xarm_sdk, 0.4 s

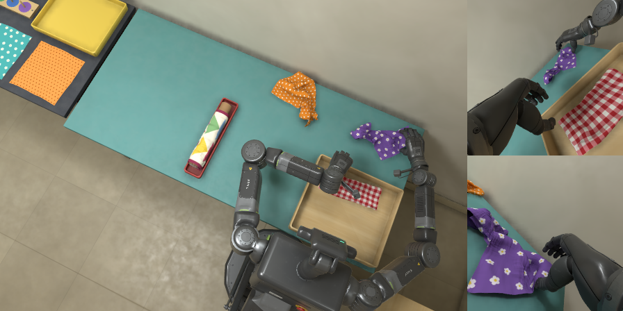R 766 -225 40, 52 28 -80, 71 38 59, 59, tips 15 9 124, 21 84 125, 4 84 125, -13 84 122, -28 86 109. L 492 -8 138, 13 -2 -99, -97 20 -13, 43, tips 15 -17 124, 21 -76 125, 4 -76 125, -13 -77 122, -28 -78 110. Base. Camera -42 231 1626, 25 11 -96, 43 -90 1
right.set_servo_cartesian([765.9, -225.2, 39.5, 143.6, 0.3, 118.3])
right.set_gripper_position(526)
right.move_thumb(14.9, 9.4, 124.5)
right.move_index(21.4, 83.7, 125.2)
right.move_middle(3.6, 83.9, 125.4)
right.move_ring(-13.0, 84.1, 121.5)
right.move_little(-27.9, 86.5, 109.5)
left.set_servo_cartesian([492.2, -8.5, 138.2, -172.3, 0.2, -101.6])
left.set_gripper_position(384)
left.move_thumb(15.0, -17.5, 124.2)
left.move_index(21.1, -76.0, 125.2)
left.move_middle(4.2, -75.7, 124.8)
left.move_ring(-12.9, -76.6, 121.8)
left.move_little(-27.7, -78.5, 109.6)
base.move(0.0, 0.0, 0.0)

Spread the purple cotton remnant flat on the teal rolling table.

right.set_servo_cartesian([746.9, -212.8, 36.3, 145.2, 0.3, 115.0])
right.set_gripper_position(469)
right.move_thumb(14.9, 14.9, 124.5)
right.move_index(21.4, 80.1, 125.2)
right.move_middle(3.6, 81.8, 125.4)
right.move_ring(-12.3, 78.0, 121.5)
right.move_little(-27.8, 80.0, 109.5)
left.set_servo_cartesian([492.5, -8.2, 138.0, -172.4, 0.2, -101.6])
left.set_gripper_position(386)
left.move_thumb(15.1, -17.2, 124.2)
left.move_index(21.1, -75.9, 125.2)
left.move_little(-27.7, -78.6, 109.5)
base.move(0.1, 0.0, 0.0)
